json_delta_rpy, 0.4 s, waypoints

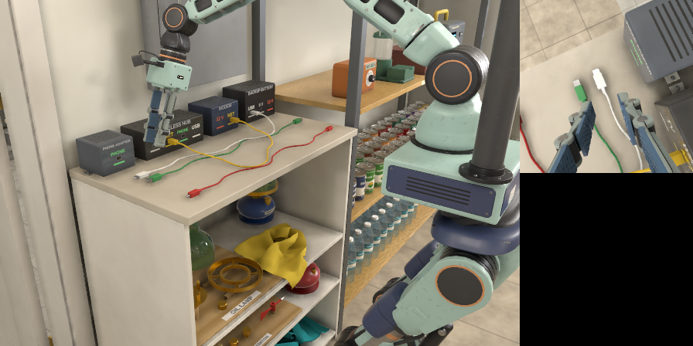R 641 273 943, 6 33 -94, 99 -16 0, 35. Base. Camera -238 1017 1315, 55 -74 -39, -80 -60 0

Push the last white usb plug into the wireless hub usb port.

{"arm": {"position": {"x": 2.7, "y": 44.0, "z": -31.4}, "rotation": {"roll": 0.4, "pitch": -0.2, "yaw": 7.6}}}
